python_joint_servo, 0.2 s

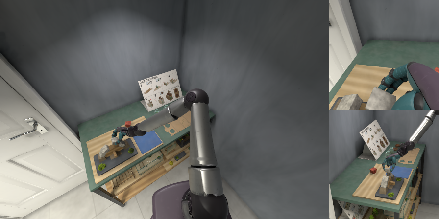R joints 8 65 51 103 1 -11 -4, 481 398 144, -26 62 -74, 92 39 0, 35, tips 15 21 124, 23 71 125, 6 71 125, -10 42 56, -22 42 51. Torso joints 750. Camera 24 141 839, 70 -11 -71, -15 -99 0
arm.servo_j([0.141, 1.127, 0.886, 1.794, 0.019, -0.191, -0.071])
arm.gripper.move(0.035)
arm.move_thumb(0.015, 0.021, 0.124)
arm.move_index(0.023, 0.071, 0.125)
arm.move_middle(0.006, 0.071, 0.125)
arm.move_ring(-0.010, 0.042, 0.056)
arm.move_little(-0.022, 0.042, 0.051)
torso.move(0.750)

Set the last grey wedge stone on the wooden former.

arm.servo_j([0.177, 1.192, 0.917, 1.789, -0.033, -0.183, -0.093])
arm.gripper.move(0.020)
arm.move_thumb(0.016, 0.036, 0.121)
arm.move_index(0.023, 0.063, 0.124)
arm.move_middle(0.006, 0.063, 0.123)
arm.move_ring(-0.011, 0.041, 0.057)
arm.move_little(-0.021, 0.042, 0.051)
